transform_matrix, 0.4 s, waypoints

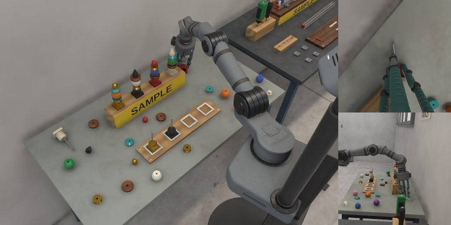R 692 -363 878, 16 -17 -97, -30 -95 11, 44. Base. Camera -16 763 2027, 38 -53 -76, -82 -58 0
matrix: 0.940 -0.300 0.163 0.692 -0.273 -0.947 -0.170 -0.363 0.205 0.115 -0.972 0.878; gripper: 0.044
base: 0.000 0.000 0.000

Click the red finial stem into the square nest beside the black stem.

matrix: 0.926 -0.344 0.155 0.679 -0.316 -0.932 -0.177 -0.359 0.206 0.115 -0.972 0.894; gripper: 0.035
